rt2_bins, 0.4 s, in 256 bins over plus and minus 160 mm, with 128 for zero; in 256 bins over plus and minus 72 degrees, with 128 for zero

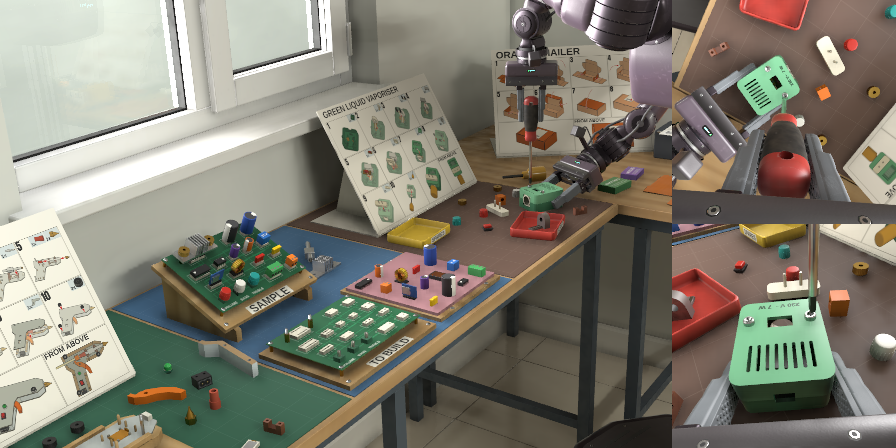R 455 -69 758, 20 87 -45, 97 -23 -1, 66. L 485 -45 952, 0 0 -100, 77 63 0, 31. Base. Camera -827 1508 1478, 75 -56 -36, -62 -78 -6

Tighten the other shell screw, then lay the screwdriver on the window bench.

0 128 128 128 128 128 128 126 127 129 125 128 128 128 204 128 128 128
